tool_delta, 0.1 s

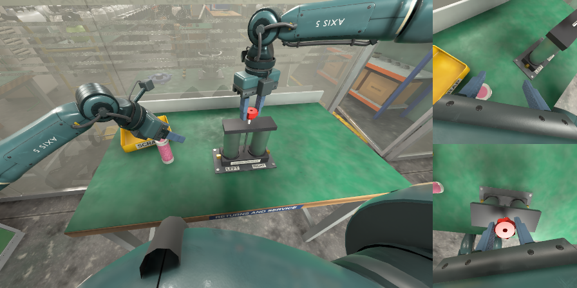R 102 261 393, 0 100 0, 89 0 46, 41. L -138 317 372, 47 76 46, 70 0 -71, 80. Base. Head -14 45. Camera 470, 0 70 71, 100 0 0

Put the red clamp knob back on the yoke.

R500500501500500500488 L464471488510499488500
